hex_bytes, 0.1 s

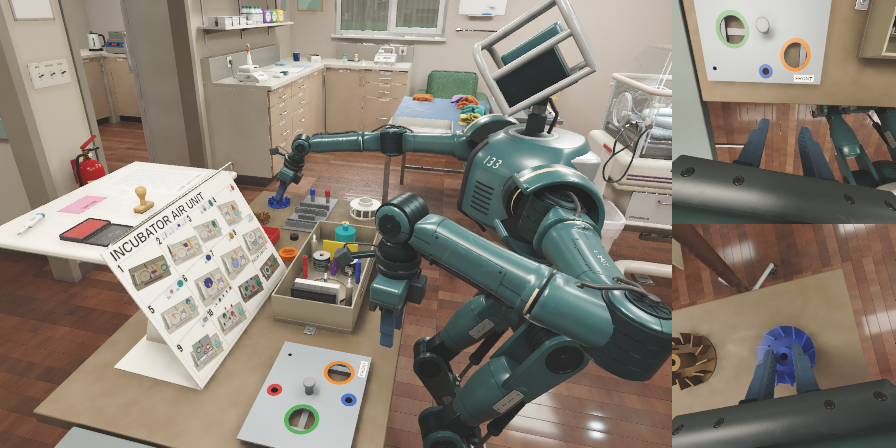R -190 596 1399, -40 91 10, 24 0 97, 21. L 100 475 554, 0 100 1, 42 -1 91, 37. Base. Camera 630, 1 45 89, 100 -2 0

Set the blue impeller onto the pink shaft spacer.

7DE76376A7FD7F77EFDC8800800800800800800A9B800800800
